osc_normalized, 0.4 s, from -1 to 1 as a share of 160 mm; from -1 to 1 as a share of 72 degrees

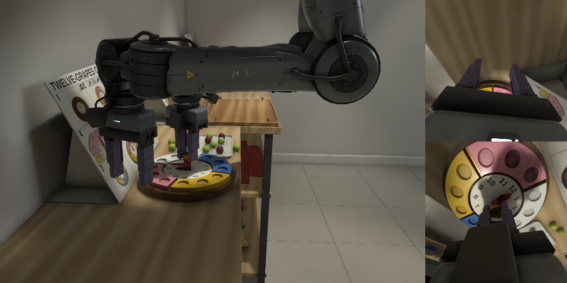R 291 5 71, 0 0 -100, 96 -28 0, 24. L 299 251 122, 0 0 -100, 99 -16 0, 59. Base. Camera -49 791 403, 31 -89 -33, -94 -33 0

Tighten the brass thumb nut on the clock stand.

[-0.002, 0.002, -0.001, 0.000, -0.001, -0.713, 0.60, 0.000, 0.000, 0.000, 0.000, 0.000, 0.000, -0.26, 0.000, 0.000, 0.000]
